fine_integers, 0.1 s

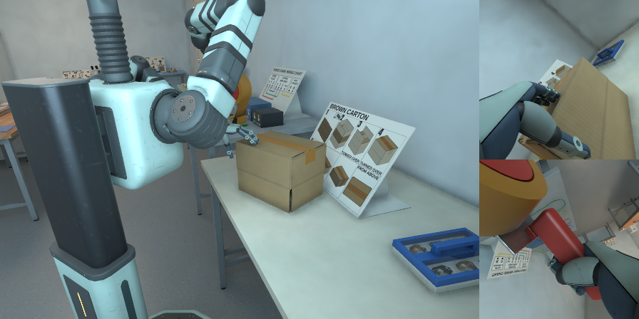R 576 51 1232, 98 -21 -4, 15 82 -56, 0, tips 30 55 86, 16 28 67, 4 27 63, -8 26 62. L 388 -121 953, 18 -50 -85, -30 80 -53, 81, tips 13 10 103, 17 -85 105, 3 -88 105, -10 -90 102. Base. Camera -372 -603 1282, 77 51 -38, 53 -85 -5
57580,5073,123209,-3110,16146,-6183,0,2950,5481,8556,1609,2803,6705,427,2695,6272,-765,2571,6221,38802,-12071,95288,-5210,28931,-8260,8060,1303,1024,10314,1743,-8548,10510,334,-8756,10503,-1050,-9019,10222,0,0,0

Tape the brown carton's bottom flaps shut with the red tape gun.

56626,766,126305,-2075,16200,-5147,0,2663,6084,7963,1630,3589,4210,455,4201,5273,-857,3566,3725,38509,-11784,96792,-5247,29059,-7920,7687,1312,1031,10378,1664,-7442,10706,341,-8374,10557,-1057,-9057,10218,-1,6,0
